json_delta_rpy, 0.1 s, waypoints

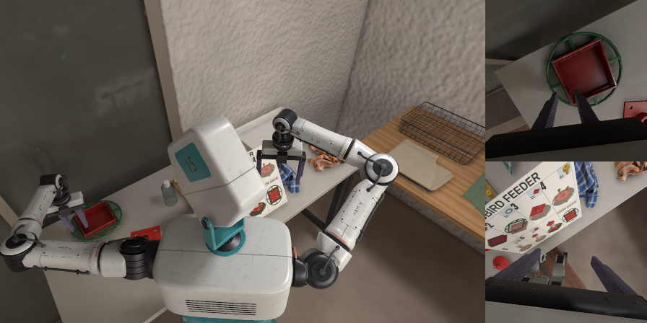R 413 -152 299, 0 0 -100, 0 -100 0, 128. L 330 638 63, 1 0 -100, 44 -90 0, 42. Base. Camera -359 -70 1120, 72 4 -69, 6 -100 0

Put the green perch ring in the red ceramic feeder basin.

{"right": {"position": {"x": 0.2, "y": 0.8, "z": 0.1}}, "left": {"position": {"x": -5.5, "y": 7.3, "z": 0.4}, "rotation": {"roll": 0.0, "pitch": 0.0, "yaw": 7.2}, "grip": 0.20}, "base": {"forward": -1.1, "left": 0.0, "turn_left": 0.0}}
